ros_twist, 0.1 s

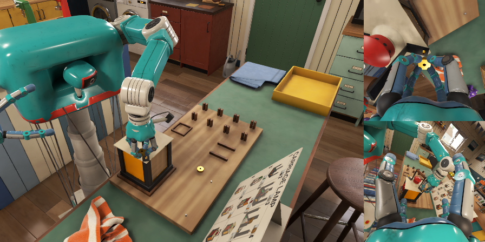R 416 -215 1273, -4 100 -7, 97 2 -26, 126, tips 0 -73 123, 72 0 123, 0 72 123, -72 0 123. L 514 3 1081, -6 1 -100, 90 43 -5, 18, tips 0 16 122, 16 0 123, 0 -16 123, -16 0 123. Camera 1014 -299 1628, -59 54 -60, 67 74 2

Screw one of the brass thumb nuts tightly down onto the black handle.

right_twist: {linear: {x: 0.000, y: 0.000, z: 0.000}, angular: {x: 0.00, y: 0.00, z: 0.00}}
right_gripper: {position: 0.126}
right_thumb: {thumb_x: 0.000, thumb_y: 0.000, thumb_z: 0.000}
right_index: {index_x: 0.000, index_y: 0.000, index_z: 0.000}
right_middle: {middle_x: 0.000, middle_y: 0.000, middle_z: 0.000}
right_ring: {ring_x: 0.000, ring_y: 0.000, ring_z: 0.000}
left_twist: {linear: {x: 0.010, y: 0.020, z: -0.009}, angular: {x: 0.00, y: 0.00, z: 0.00}}
left_gripper: {position: 0.003}
left_thumb: {thumb_x: 0.000, thumb_y: 0.000, thumb_z: 0.000}
left_index: {index_x: 0.000, index_y: 0.000, index_z: 0.000}
left_middle: {middle_x: 0.000, middle_y: 0.000, middle_z: 0.000}
left_ring: {ring_x: 0.000, ring_y: 0.000, ring_z: 0.000}
